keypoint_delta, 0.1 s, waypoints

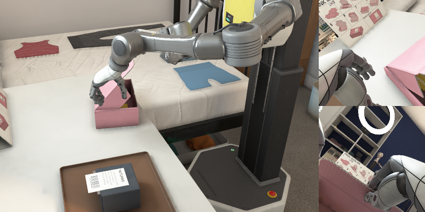R -117 558 1334, -67 73 -14, -71 -69 -16, 0, tips 17 43 134, 24 57 135, 7 57 135, -11 56 131. L -158 622 1115, 21 95 22, 98 -20 -5, 64, tips 12 -10 134, 25 -91 136, 6 -91 135, -11 -92 131. Base. Camera 1578, 0 51 86, 100 -1 0

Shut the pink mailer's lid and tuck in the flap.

R500501501500501499500501499t503531484i497483492m499492496r499494498 L462501519529489453523507491t499504500i500495500m500496500r500495500 B500500500
